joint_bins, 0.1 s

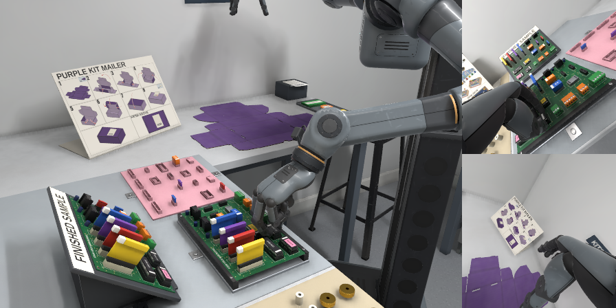R joints 49 74 -17 116 -110 93 -136, 508 -196 1239, 0 0 -100, 100 0 0, 96, tips 17 -13 122, 29 106 123, 6 107 125, -18 107 121. L joints -52 38 20 122 20 -48 48, 265 569 896, 1 -1 -100, -73 -69 0, 11, tips 17 -33 123, 25 -61 124, 6 -60 124, -14 -43 56. Torso joints 754. Base. Camera 159 1225 1342, 26 -88 -41, -96 -28 0

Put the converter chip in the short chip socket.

128 128 128 128 128 128 128 255 128 128 128 128 128 128 128 128 128 128 128 128 128 128 128 127 128 128 128 0 128 128 128 128 128 128 128 128 128 128 128 128 128 128 128 128
